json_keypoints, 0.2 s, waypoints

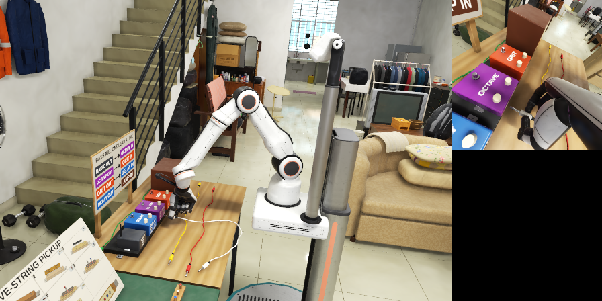R 566 81 37, 20 25 -95, -5 -96 -26, 0, tips 25 51 154, 26 81 157, 9 64 89, -14 61 79, -31 59 72. Base. Camera 131 1516 910, 13 -94 -33, -98 -16 6
{"arm": {"points": [542.5, 51.4, 151.1, 566.3, 90.8, 39.9, 565.4, 71.5, 34.6], "thumb": [25.3, 51.3, 154.5], "index": [25.7, 80.7, 156.6], "middle": [9.3, 63.7, 89.0], "ring": [-14.3, 61.1, 78.7], "little": [-31.3, 59.4, 71.6]}, "base": [0.0, 0.0, 0.000]}

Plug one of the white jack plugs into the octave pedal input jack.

{"arm": {"points": [557.9, 52.2, 151.0, 582.4, 91.6, 39.9, 581.7, 71.9, 34.6], "thumb": [26.9, 59.4, 151.3], "index": [26.9, 72.7, 152.6], "middle": [9.3, 63.7, 88.9], "ring": [-14.6, 62.1, 77.6], "little": [-30.6, 59.3, 71.6]}, "base": [0.8, -0.1, 0.000]}
